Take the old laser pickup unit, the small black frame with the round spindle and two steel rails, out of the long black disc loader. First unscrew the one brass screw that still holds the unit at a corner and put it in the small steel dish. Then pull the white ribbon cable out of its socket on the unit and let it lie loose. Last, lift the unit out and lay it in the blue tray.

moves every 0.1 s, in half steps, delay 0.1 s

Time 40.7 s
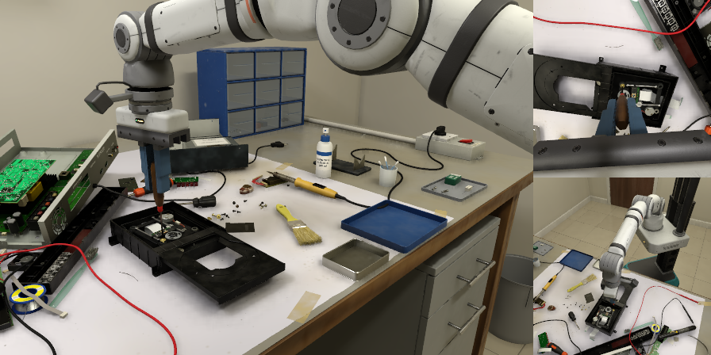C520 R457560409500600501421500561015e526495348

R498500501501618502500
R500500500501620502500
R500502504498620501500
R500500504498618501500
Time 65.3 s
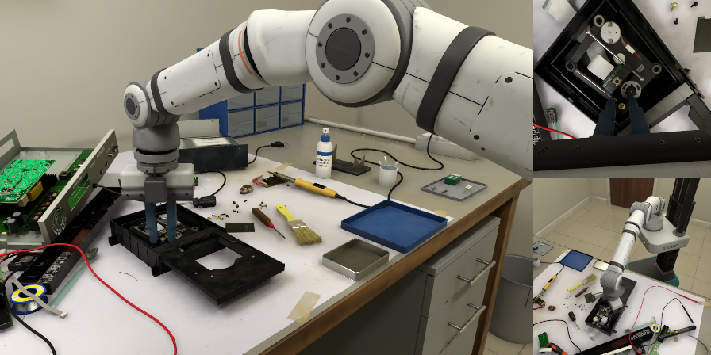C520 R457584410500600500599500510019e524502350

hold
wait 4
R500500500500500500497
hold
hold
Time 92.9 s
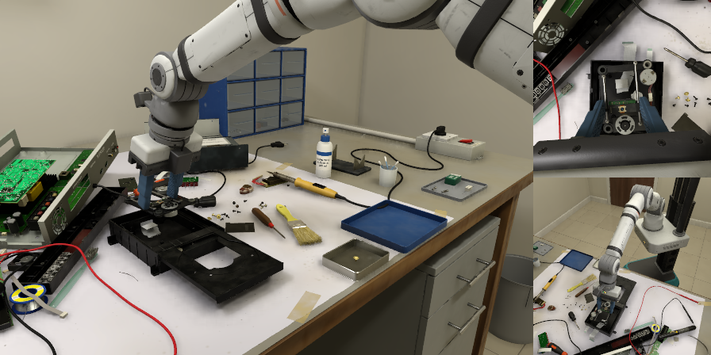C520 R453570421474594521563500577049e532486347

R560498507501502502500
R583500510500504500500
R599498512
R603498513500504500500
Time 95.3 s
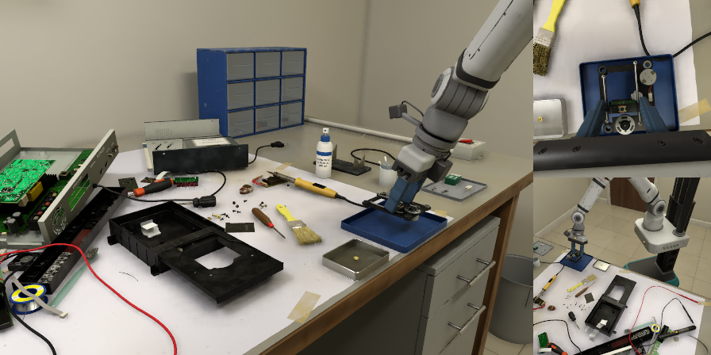C520 R563576434476594525572500569049e586460351

hold
R500500500
R498504501
R498508501
R499510498
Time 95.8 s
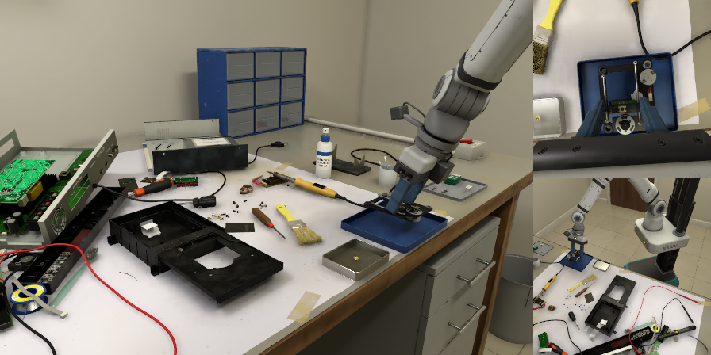C520 R563577434476594525572500569049e586460351

R499512498
R500512500
R498510501
R500508500499498498500
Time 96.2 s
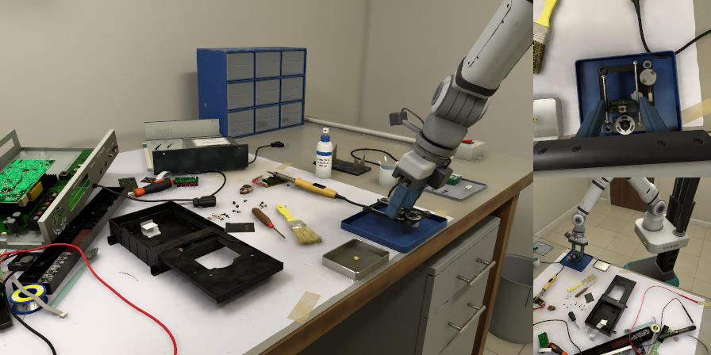C520 R563580434476594525572500569049e586461353

R499510498
R499512498
R499510498
R500508500
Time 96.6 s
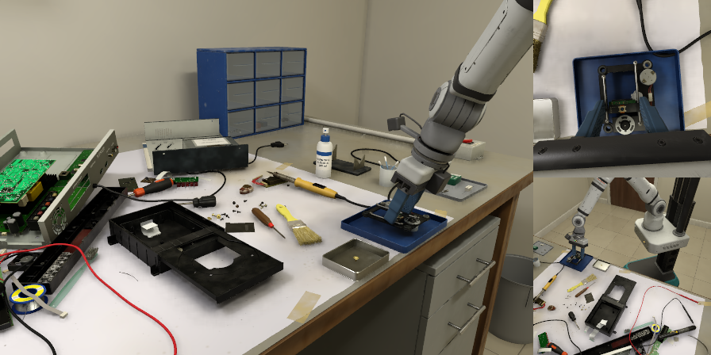C520 R563582434476594524572500570049e586462354

R500506500
R500506500
R500506500
R500506500
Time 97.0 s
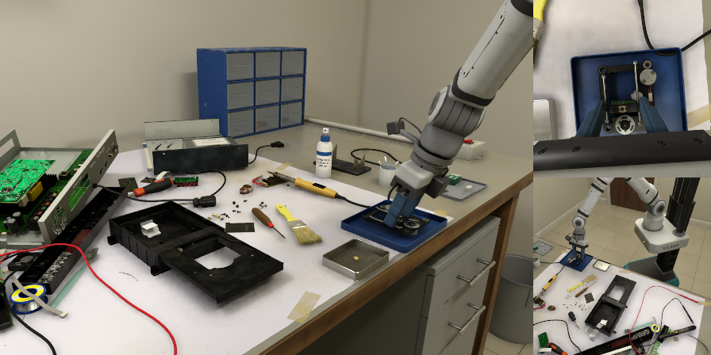C520 R563584434476594524572500570049e585463355

R500500500
hold
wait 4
R500500500500500500515
hold
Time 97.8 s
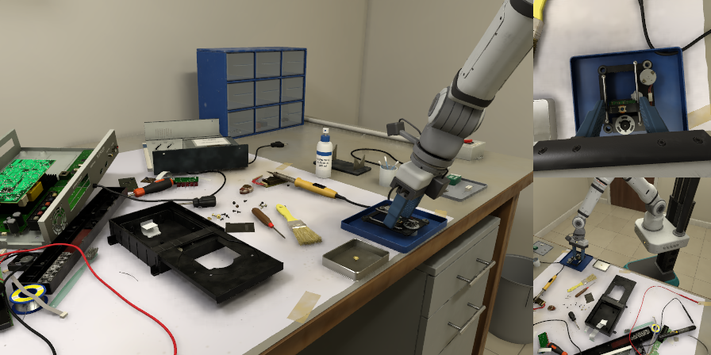C520 R563584434476594524572500570049e585463355

hold
hold
R500498500
R500492500
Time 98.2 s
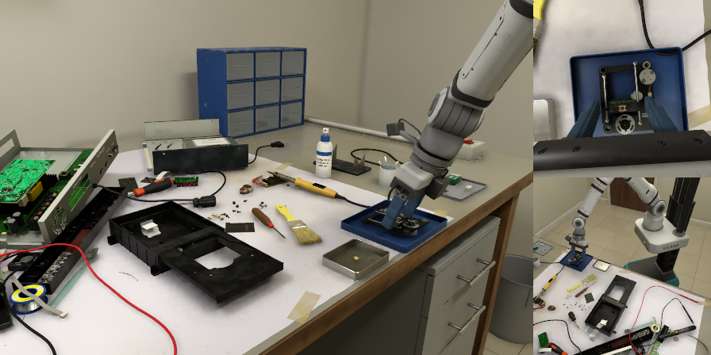C520 R563584434476594524572500570064e585463355

R500482500
R500466496
R502452489500500500516
R505442473
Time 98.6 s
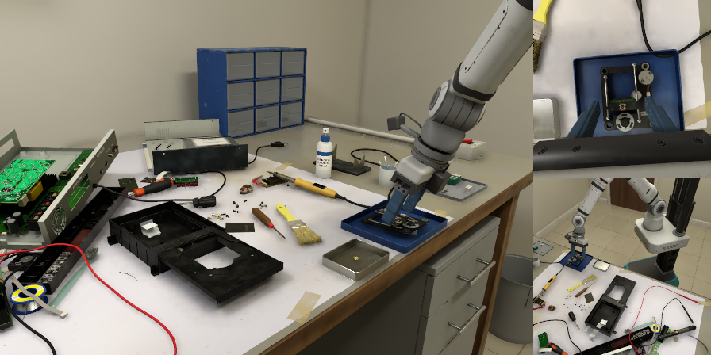C520 R563580434476594524572500570064e586461353

R509436460
R510436453
R510440453
R508456463
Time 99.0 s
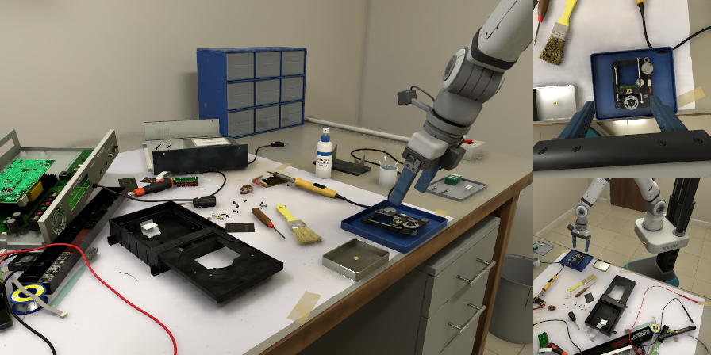C520 R565567426477594525572500570080e587453341

R504472477
R503488490
hold
hold
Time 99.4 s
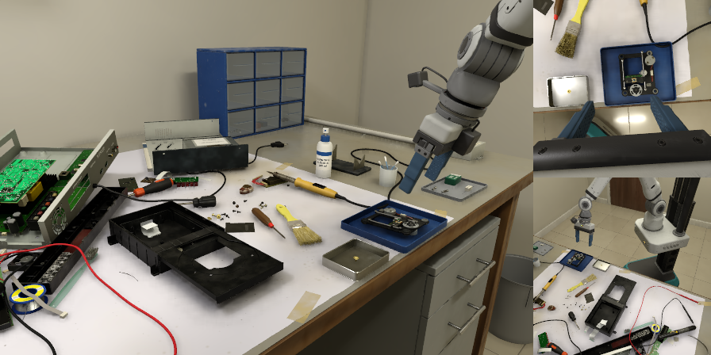C520 R566560421477594524572500570080e588448334

hold
hold
hold
hold
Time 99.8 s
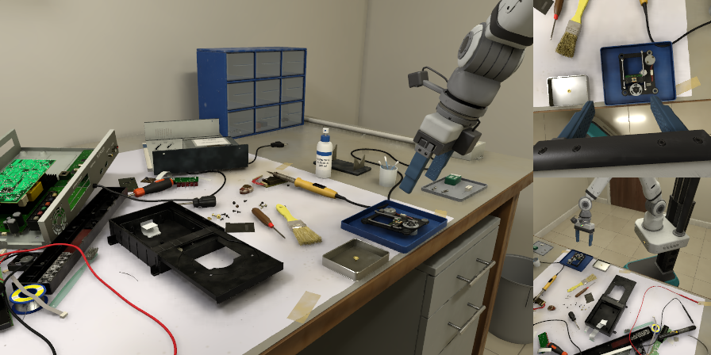C520 R566560420477594524572500570080e588448334

hold
hold
hold
